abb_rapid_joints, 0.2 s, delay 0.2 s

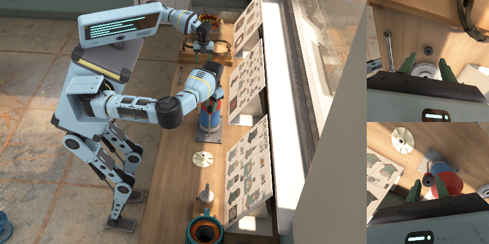R joints 123 18 -91 86 -82 92 -159, 522 -52 206, 0 1 -100, -74 68 1, 35. L joints 99 80 -83 101 -95 82 113, 437 495 81, 0 0 -100, 100 3 0, 59. Torso joints 421. Base. Camera 581 -1389 1360, -10 72 -68, 99 13 0
T_ROB_R: MoveAbsJ [123.1,18.3,-90.8,86.4,-82.1,91.7,-159.2], vmax, fine, tool0;
T_ROB_R: g_MoveTo 35.4;
T_ROB_L: MoveAbsJ [99.2,80.2,-83.1,101.0,-94.6,82.1,113.0], vmax, fine, tool0;
T_ROB_L: g_MoveTo 58.8;
Set_torso [421.2];
Set_base [0.0,0.0,0.0];

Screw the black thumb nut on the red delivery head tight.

T_ROB_R: MoveAbsJ [125.1,18.2,-93.6,86.4,-80.1,89.8,-110.3], vmax, fine, tool0;
T_ROB_R: g_MoveTo 0.4;
T_ROB_L: MoveAbsJ [99.3,80.1,-83.1,101.0,-94.6,82.2,113.1], vmax, fine, tool0;
Set_base [-0.1,-0.1,0.0];
